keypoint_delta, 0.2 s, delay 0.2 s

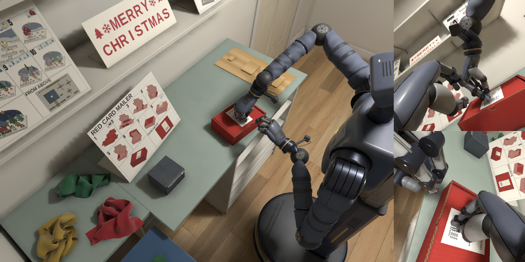R 228 1088 906, 8 100 5, -85 9 -52, 0, tips 10 46 120, 22 45 124, 2 52 126, -13 51 122, -27 52 109. L 282 1029 823, -60 49 63, 32 87 -38, 20, tips 15 -29 124, 24 -64 125, 6 -65 126, -10 -40 66, -21 -40 60. Base. Camera 2033, 0 79 61, 100 0 0

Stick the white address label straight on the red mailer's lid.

R502483501506500502498501497t499484502i502515503m500511502r500510501l497511501 L499492500510523489494486507t500515501i500485500m500485500r500500500l499500500 B500500500
